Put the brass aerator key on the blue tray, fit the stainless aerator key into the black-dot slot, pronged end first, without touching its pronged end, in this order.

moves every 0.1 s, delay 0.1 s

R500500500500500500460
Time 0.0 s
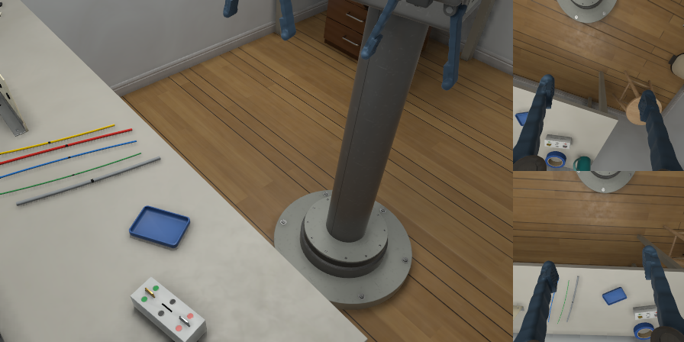C546 R500605448500600500579500438124e447546512 L560602406500600500579500439124e635552372

R498502495500500500460
R495504487499500501460
R489509473497500502500
R483515458494500505500
R477520446492500506460
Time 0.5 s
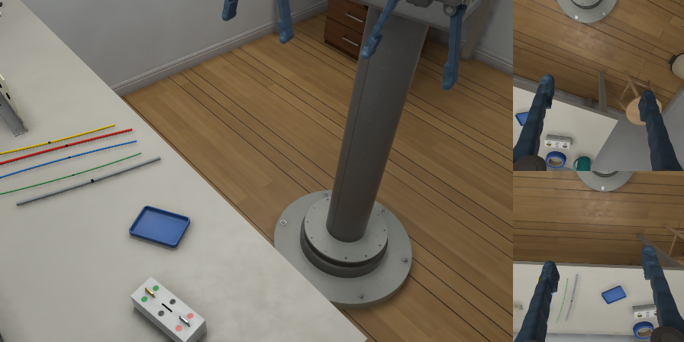C546 R499606445499600499579500438113e447546511 L560602406500600500579500439124e635552372

R473523437490500508460
R471525432489500508460
R471527430489500509474
R471528429489500509500
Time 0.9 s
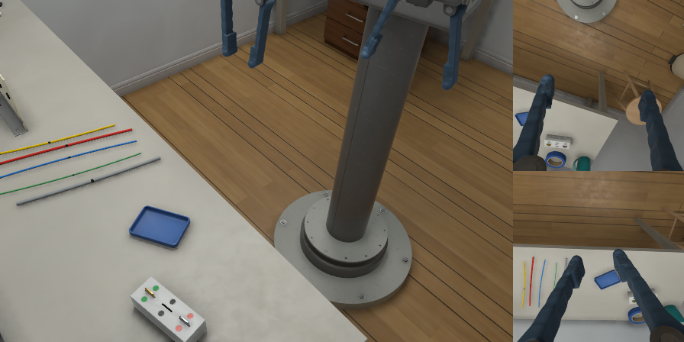C546 R492612428493599491579500438033e450549503 L560602406500600500579500439124e635552372

R471529429489500509500
R470529429488500508500e512524467
R470530429488500508500e514527468
R470531430488500508500e515529467
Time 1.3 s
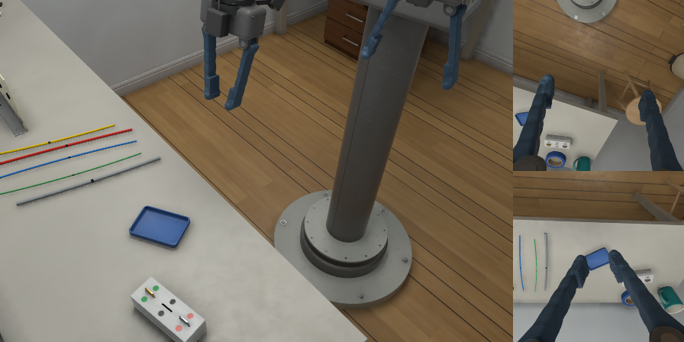C546 R483621406484597481579501438031e453554492 L560602406500600500579500439124e635552372

R471531430489500509500e518529466
R471532431489500509500
R471532431488500509500
R471533431488500509500
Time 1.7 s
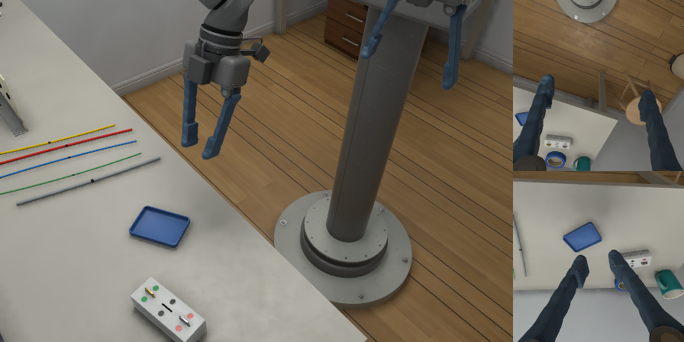C546 R474630385477593471578501438031e459562481 L560602406500600500579500439124e635552372

R472534431487500509500
R472535432487500510500
R472536433486500511500
R473537436485500512500
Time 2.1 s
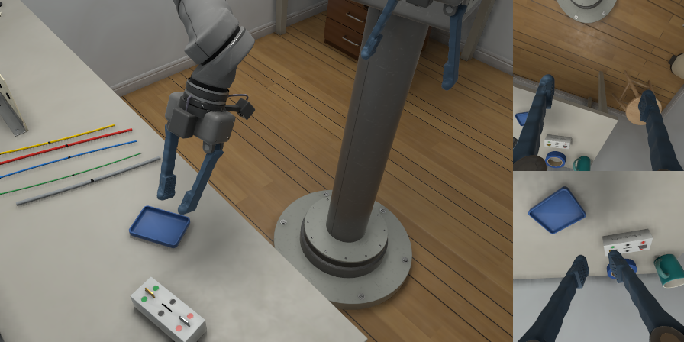C546 R465640364469587461578500438031e468572470 L560602406500600500579500439124e635552372

R475538439484500512500
R479536449485500511500
R484530461488500509500
R490520475491500507500
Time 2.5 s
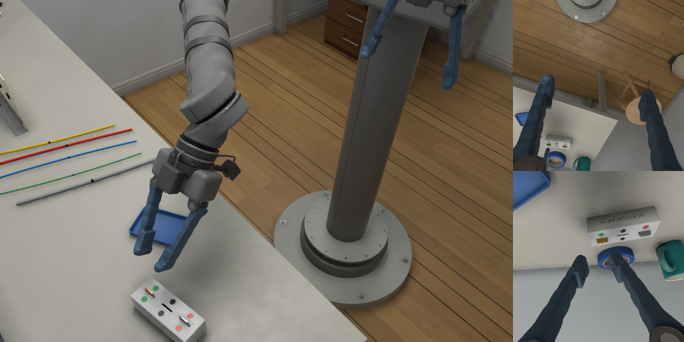C546 R457651345460576449578500438031e483585460 L560602406500600500579500439124e635552372

R494511487
R497505494
hold
hold
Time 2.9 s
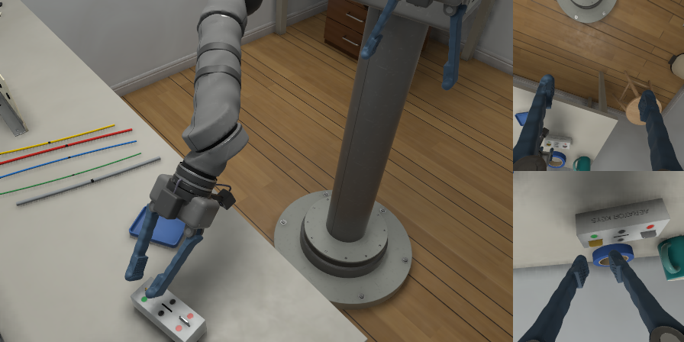C546 R455656339455570444578500438031e491591457 L560602406500600500579500439124e635552372

hold
R500501500
R500504500
R500509500500499500500
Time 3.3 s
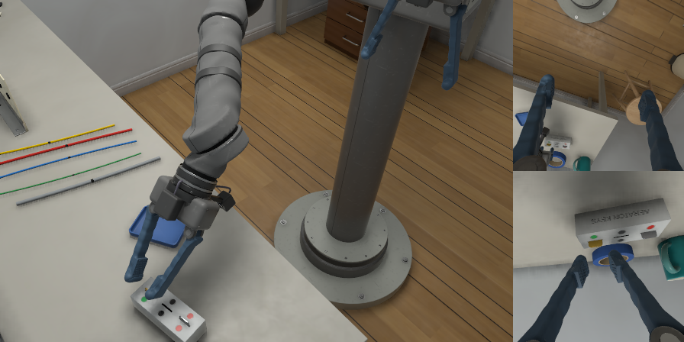C546 R455657339455569444578500438031e491591456 L560602406500600500579500439124e635552372

R500512500
R500513500
R500511499
R499509500
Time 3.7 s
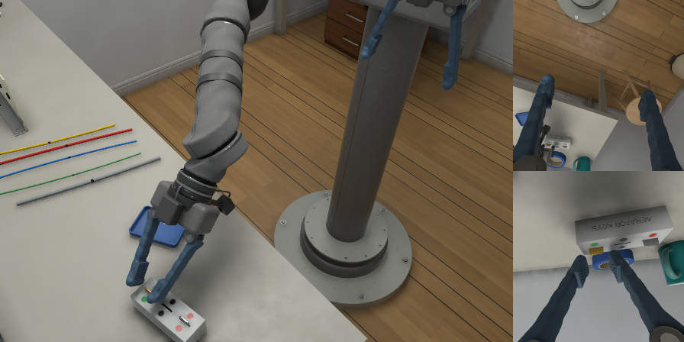C546 R455660339456569443579500438031e493593456 L560602406500600500579500439124e635552372

R500506500
hold
hold
R500501500500500500487
hold
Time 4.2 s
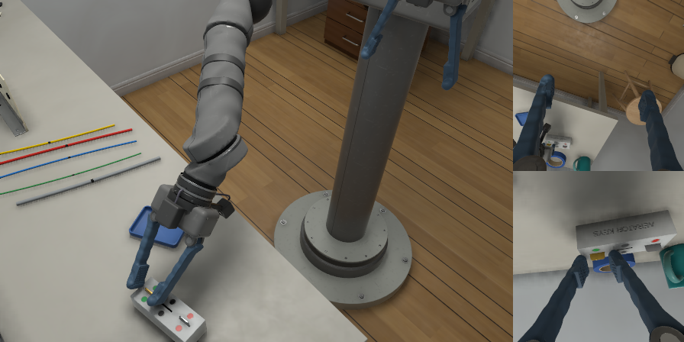C546 R455662339456569443579500438031e495594456 L560602406500600500579500439124e635552372

hold
hold
hold
hold
hold
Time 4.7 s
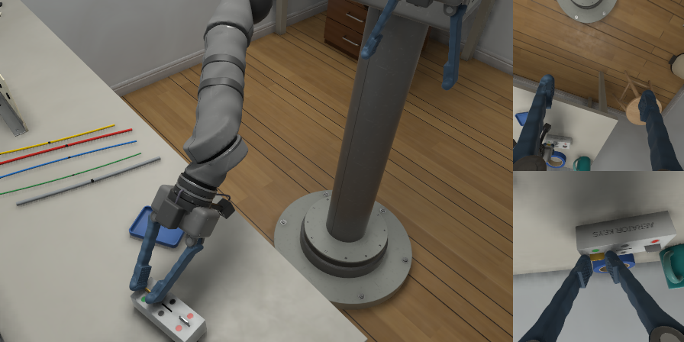C546 R455662339456569443579500438020e495594456 L560602406500600500579500439124e635552372

R500501500500500500497
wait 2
R500498500
R500495500
R500490500
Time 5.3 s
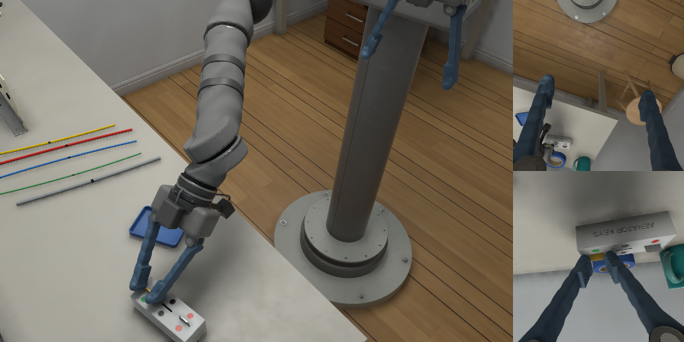C546 R455662339456569443579500438019e495594456 L560602406500600500579500439124e635552372

R500485500
R500482500
R499481500
R500482500
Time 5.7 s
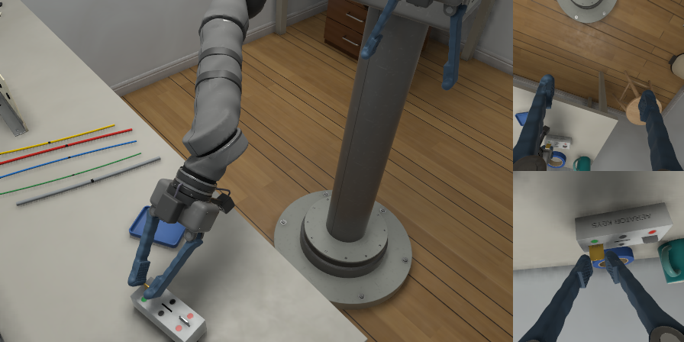C546 R455658339455569443579500438019e492592456 L560602406500600500579500439124e635552372

R500485499
R500491500
hold
hold
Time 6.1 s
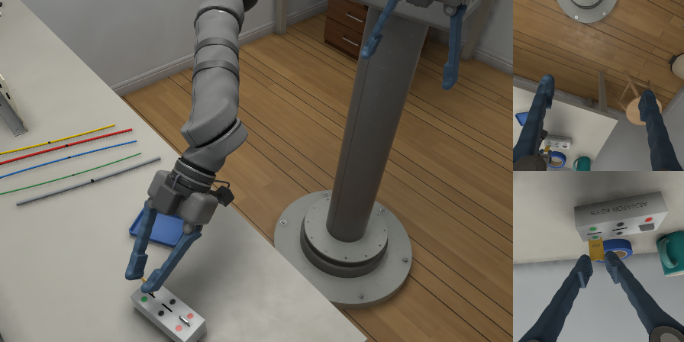C546 R455653339456569443579500438019e489589457 L560602406500600500579500439124e635552372

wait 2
R500498504502500499500
R499497511504500497500
R498497524508500494500
R497498537511500491500
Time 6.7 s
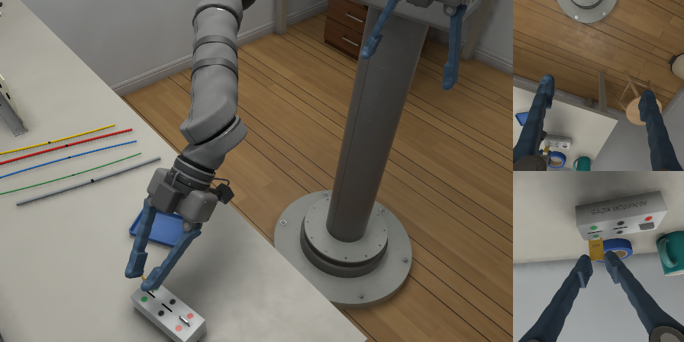C546 R455653340456571444579500438019e488588457 L560602406500600500579500439124e635552372

R495502550514500488500
R495506560517500486500
R495512567518500485500
R495516568519500485500
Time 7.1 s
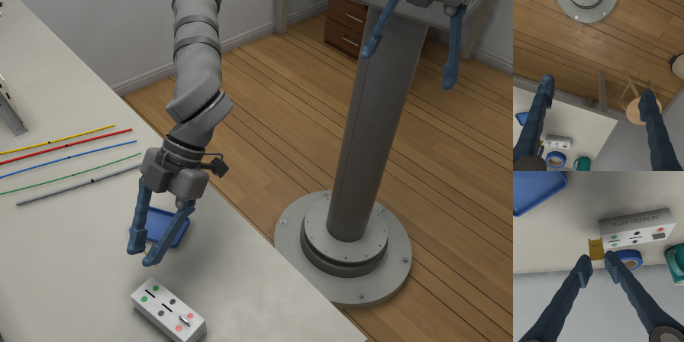C546 R453653352464581454579500438019e476583465 L560602406500600500579500439124e635552372

R496519561518500486500
R497520550517500487500
R498519537514500489500
R499517526512500491500
